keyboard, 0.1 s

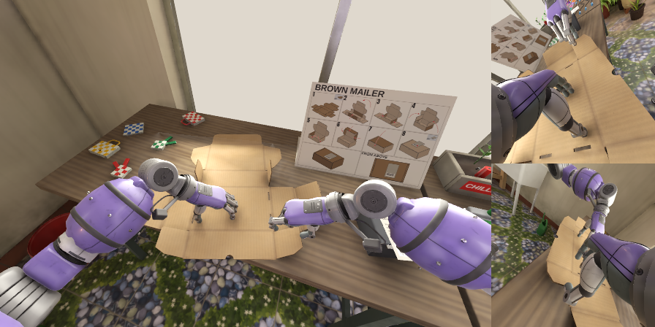R 110 483 231, -19 98 4, -97 -20 17, 38, tips 15 10 112, 15 82 113, 6 43 74, -10 40 66. L -88 514 294, 1 100 1, -99 1 -16, 80, tips 14 2 124, 21 -94 125, 4 -92 125, -12 -95 122. Base. Head -1 45. Camera 531, 0 70 71, 100 0 0

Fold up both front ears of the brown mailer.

R> a7 r6 x8 thumb 0 1 -1 L> x1 thumb 1 -1 0
